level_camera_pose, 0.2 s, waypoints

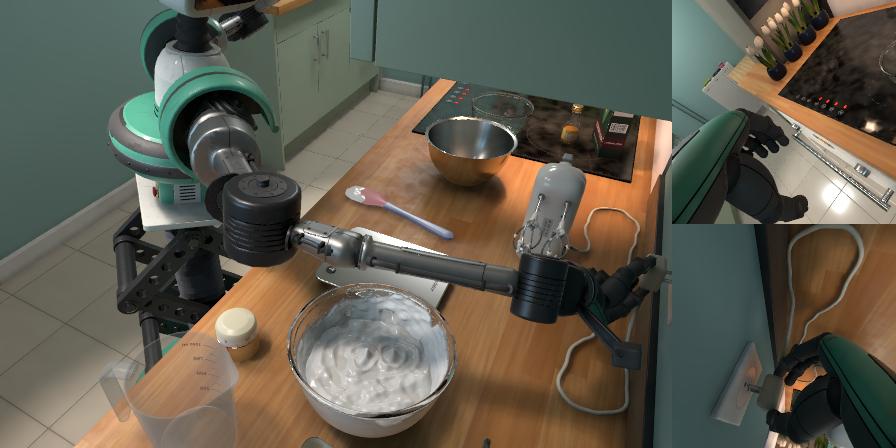R 406 467 496, 87 -15 47, 8 98 16, 34, tips 12 21 124, 24 70 126, 6 70 126, -10 43 56, -22 42 51. L 84 384 1360, 14 98 10, -79 17 -59, 60, tips 15 -9 124, 21 -84 126, 4 -84 126, -12 -85 122, -27 -87 109. Base. Camera 632, 0 61 80, 100 0 0
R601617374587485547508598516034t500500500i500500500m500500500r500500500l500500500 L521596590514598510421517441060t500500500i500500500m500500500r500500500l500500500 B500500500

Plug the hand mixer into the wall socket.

R602616373587484546509598517019t507522495i498485496m500487496l501500500 L521596590514599510421517441060l500501500
